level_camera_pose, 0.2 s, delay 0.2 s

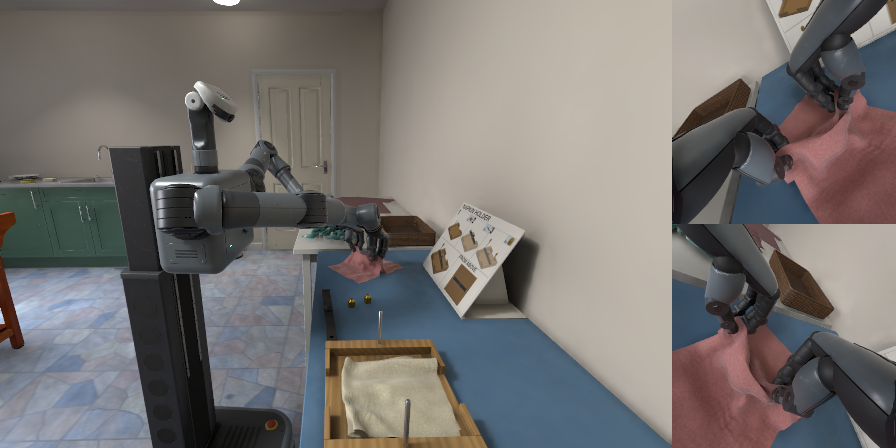R 148 441 1205, -4 100 3, 54 0 84, 0, tips 17 32 123, 23 47 124, 6 51 123, -13 48 121. L 75 441 1293, 2 100 -5, -94 0 -34, 0, tips 19 -45 120, 25 -61 125, 6 -59 125, -13 -52 121. Base. Camera 502, 0 25 97, 100 0 0
R537610551496600503554500584000t500500500i500500500m500500500r500500500 L519610573502600495406500466000t500500500i500500500m500500500r500500500 B500500500

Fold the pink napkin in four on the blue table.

R537610551496600502554500584006t500499500i502515502m500511500r498516500 L519610573502600495406500466007t498513502i501497498m500494499r499486500
